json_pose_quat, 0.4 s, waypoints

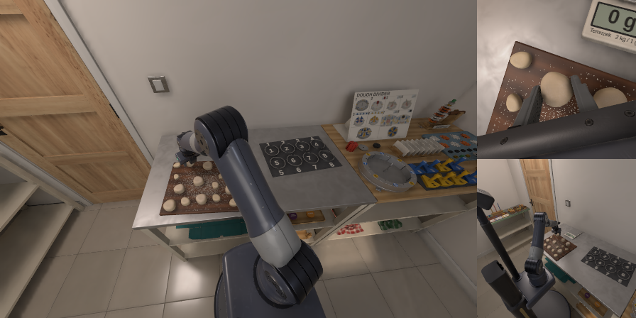R 606 298 71, 34 18 -92, 48 -88 0, 44. Base. Head -10 48. Camera 19 141 706, 66 -12 -74, -18 -98 0
{"arm": {"position": [0.606, 0.298, 0.071], "rotation": [0.047, -0.950, -0.244, -0.191], "gripper": 0.044}, "base": [0.000, 0.000, 0.000], "head": [-0.176, 0.839]}

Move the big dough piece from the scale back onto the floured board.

{"arm": {"position": [0.606, 0.298, 0.037], "gripper": 0.042}}
